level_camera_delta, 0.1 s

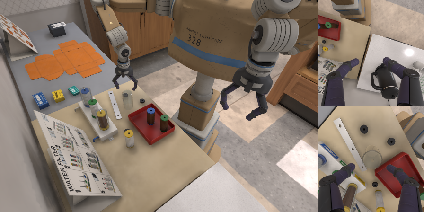R -157 734 834, -1 100 -1, 100 1 -6, 72, tips 0 -44 146, 0 44 147. L 248 425 394, 0 100 0, 83 0 -56, 54, tips 0 35 146, 0 -35 147. Base. Camera 888, 3 72 69, 100 -4 0

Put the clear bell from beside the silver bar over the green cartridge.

R503505502501500499500t500500500i500500500 L500500500500500500501t500500500i500500500
